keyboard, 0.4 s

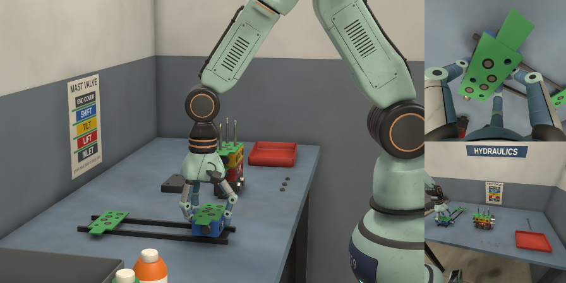R -21 463 1317, -1 100 1, -98 -1 21, 42, tips 0 -52 147, 11 14 142, -11 14 142. Base. Camera 505, 0 22 98, 100 0 0

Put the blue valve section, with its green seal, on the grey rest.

> d1 f13 x2 thumb 0 -30 6 index 6 19 7 middle -6 19 7
